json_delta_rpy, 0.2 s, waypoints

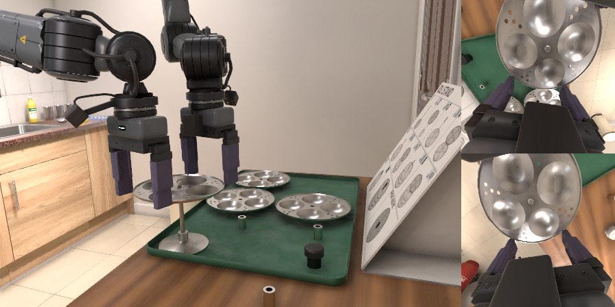R 224 -236 124, 0 -1 -100, 92 -38 0, 94. L 284 -99 123, 0 2 -100, -92 38 1, 94. Base. Camera 547 -708 308, -33 92 -22, 94 33 -4

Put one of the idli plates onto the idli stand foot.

{"right": {"position": {"x": 3.0, "y": 4.2, "z": -28.0}, "rotation": {"roll": 0.8, "pitch": -0.5, "yaw": -0.1}}, "left": {"position": {"x": -2.8, "y": -6.4, "z": -28.0}, "rotation": {"roll": -1.0, "pitch": 0.1, "yaw": -0.1}}, "base": {"forward": -0.2, "left": -0.3, "turn_left": 0.0}}
